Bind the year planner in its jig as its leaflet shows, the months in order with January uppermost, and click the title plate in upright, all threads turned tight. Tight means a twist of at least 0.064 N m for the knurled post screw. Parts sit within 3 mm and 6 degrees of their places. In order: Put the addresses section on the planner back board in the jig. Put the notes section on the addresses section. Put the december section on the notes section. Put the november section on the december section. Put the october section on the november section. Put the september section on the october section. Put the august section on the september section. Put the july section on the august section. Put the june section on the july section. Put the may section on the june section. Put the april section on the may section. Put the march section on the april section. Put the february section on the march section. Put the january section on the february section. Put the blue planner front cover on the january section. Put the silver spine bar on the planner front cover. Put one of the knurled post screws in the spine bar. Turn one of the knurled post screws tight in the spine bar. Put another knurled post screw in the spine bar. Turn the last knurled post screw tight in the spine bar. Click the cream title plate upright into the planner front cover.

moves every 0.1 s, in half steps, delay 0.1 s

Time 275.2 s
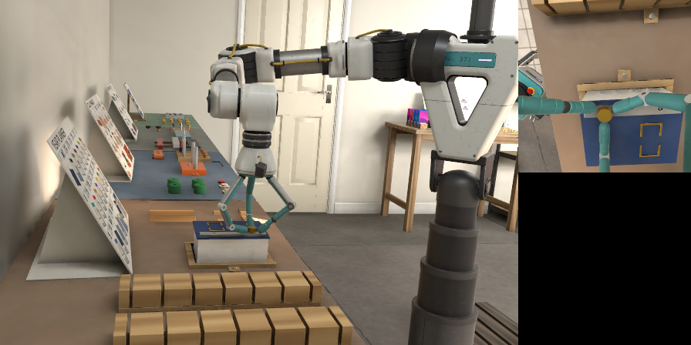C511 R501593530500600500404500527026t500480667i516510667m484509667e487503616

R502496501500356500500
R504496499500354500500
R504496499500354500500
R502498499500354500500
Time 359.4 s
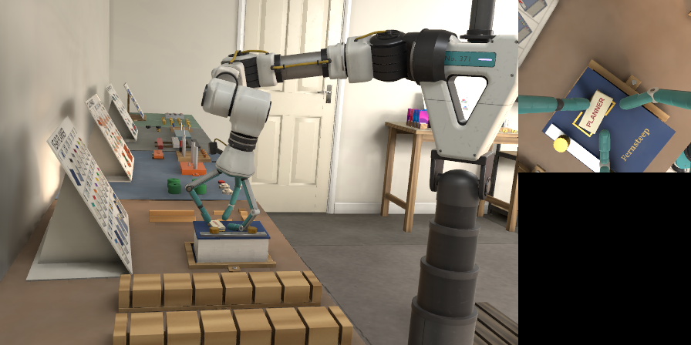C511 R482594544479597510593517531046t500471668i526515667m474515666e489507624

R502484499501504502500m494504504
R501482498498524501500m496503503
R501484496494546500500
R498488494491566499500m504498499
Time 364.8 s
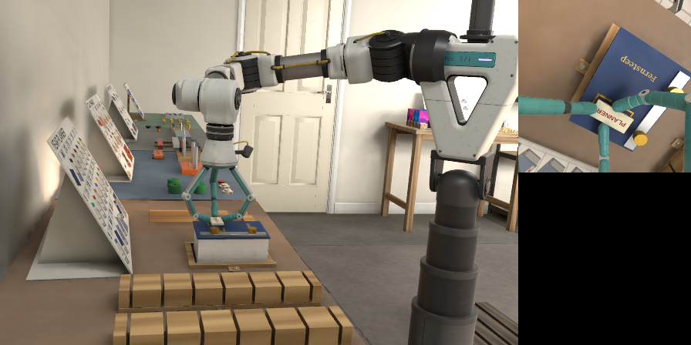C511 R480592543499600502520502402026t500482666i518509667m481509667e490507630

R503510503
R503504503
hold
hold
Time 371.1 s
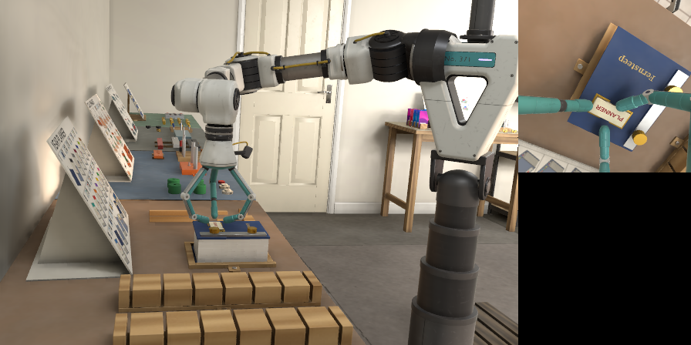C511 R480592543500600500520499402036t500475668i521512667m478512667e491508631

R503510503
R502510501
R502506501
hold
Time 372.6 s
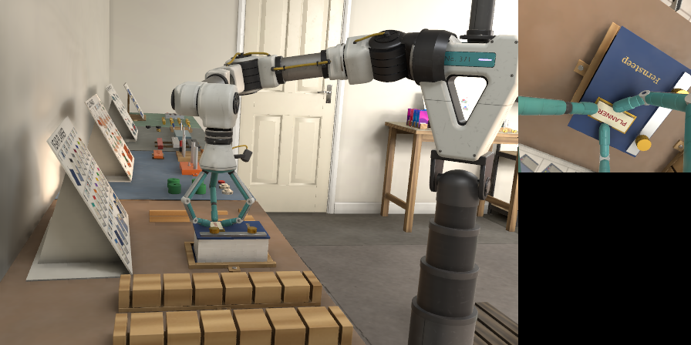C511 R480594543500600500520499402026t500483666i517509668m481510667e491508631

R502494501
R502492501
R502490499
hold
hold
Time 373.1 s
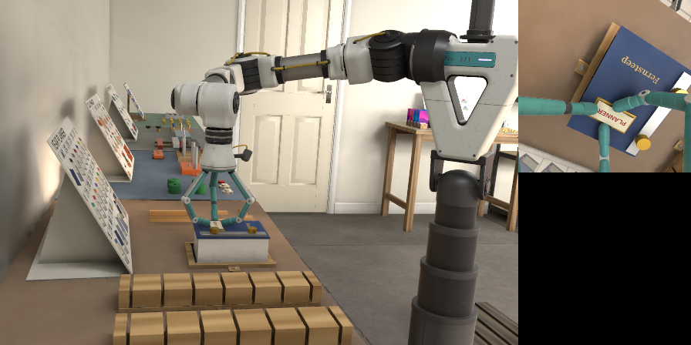C511 R480594543500600500520500402026t500483666i517509668m481510667e491508631

hold
R504500501i497499499m503499499
R504504501i499500500m501500500
Rt500499500i501500500m499500500
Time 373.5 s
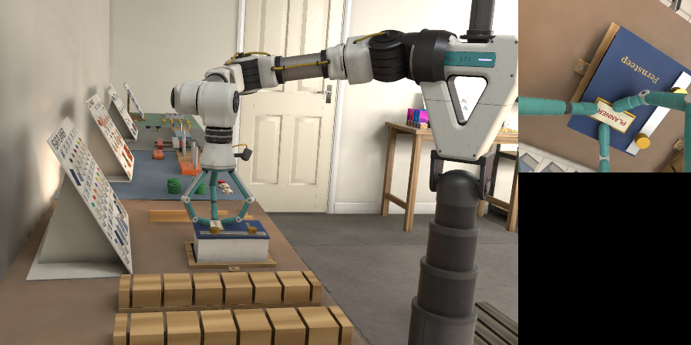C511 R480594543500600500520500402026t500483666i517509668m481510668e491508631

R502496501t500498500i501501500m499501500
R502472501t500497500i502501500m498501500
R502446501t500492501i506504500m495504500e497478505
R507424504t500490501i507505500m493504500
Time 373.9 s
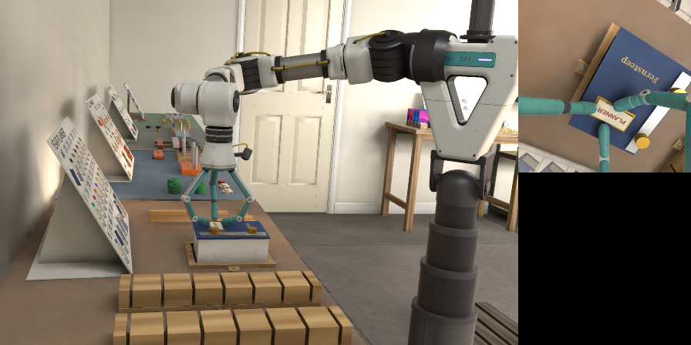C511 R480592543500600500520499402030t500481666i519510668m480511668e491508631

R514414512m496503500
R532414528
R548418546
R563424562t500499501
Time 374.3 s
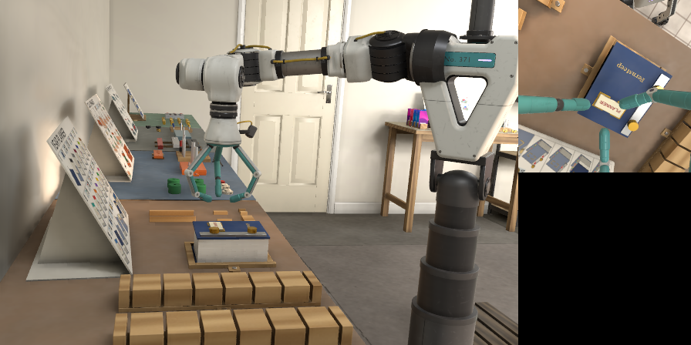C511 R483579546500600499520499402045t500471667i525514668m475514668e491503634

R570430571
R575434573
R572438570
R553456551
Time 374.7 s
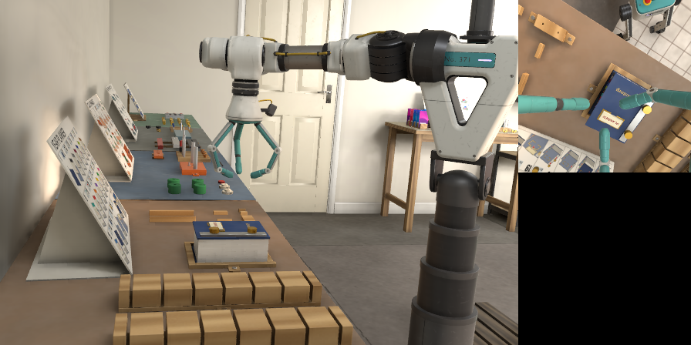C511 R494568557500600499520499402046t500470668i525514668m475515668e494497645

hold
hold
hold
hold
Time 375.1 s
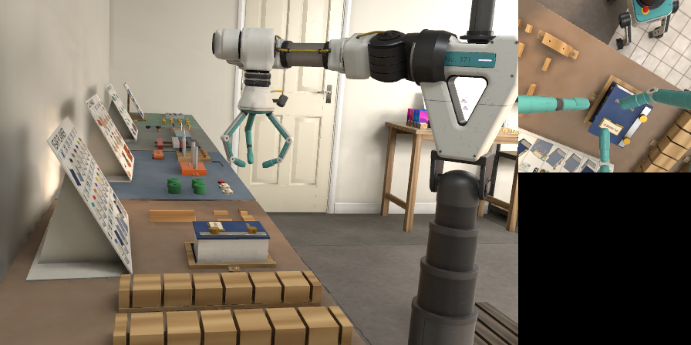C511 R499564562500600499520499402046t500470668i525514668m475515668e497493651

hold
hold
hold
hold
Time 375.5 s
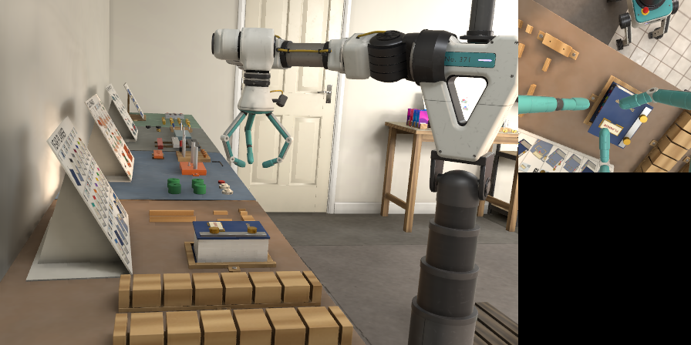C511 R499564562500600500520499402046t500470668i525514668m475515668e497493651

hold
hold
hold
hold
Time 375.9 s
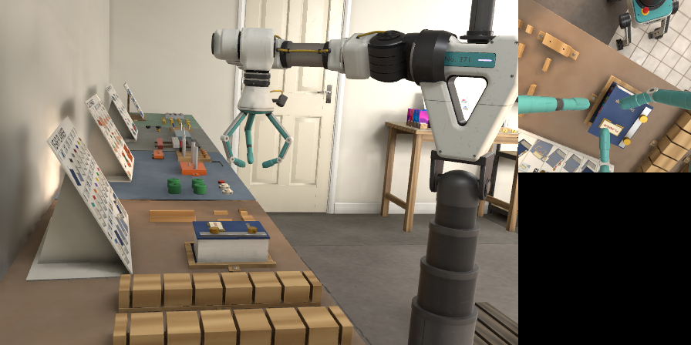C511 R499564562500600500520500402046t500470668i525514668m475515668e497493651

done
